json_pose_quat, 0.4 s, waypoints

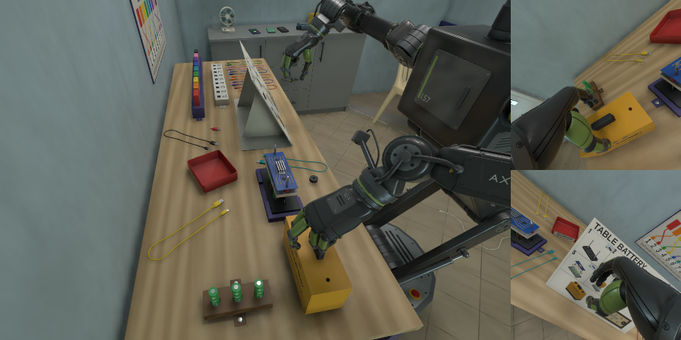R 381 -320 225, 0 3 -100, 100 0 0, 27, tips 15 26 124, 24 67 125, 6 67 125, -10 40 66, -21 39 59. L 501 247 135, 0 -1 -100, -100 -1 0, 74, tips 15 -2 124, 24 -91 126, 7 -91 126, -9 -40 65, -22 -39 59. Base. Camera 671 503 566, -13 -73 -67, -98 18 0
{"right": {"position": [0.381, -0.320, 0.225], "rotation": [0.011, -0.707, -0.707, -0.008], "gripper": 0.027, "thumb": [0.015, 0.026, 0.124], "index": [0.024, 0.067, 0.125], "middle": [0.006, 0.067, 0.125], "ring": [-0.010, 0.040, 0.066], "little": [-0.021, 0.039, 0.059]}, "left": {"position": [0.501, 0.247, 0.135], "rotation": [0.000, 0.711, -0.703, 0.004], "gripper": 0.074, "thumb": [0.015, -0.002, 0.124], "index": [0.024, -0.091, 0.126], "middle": [0.007, -0.091, 0.126], "ring": [-0.009, -0.040, 0.065], "little": [-0.022, -0.039, 0.059]}, "base": [0.000, 0.000, 0.000]}

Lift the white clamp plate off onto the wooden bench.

{"right": {"middle": [0.006, 0.068, 0.125], "little": [-0.021, 0.039, 0.058]}, "left": {"position": [0.503, 0.167, 0.163], "rotation": [0.000, 0.711, -0.704, 0.002], "index": [0.024, -0.092, 0.126], "little": [-0.021, -0.039, 0.059]}}
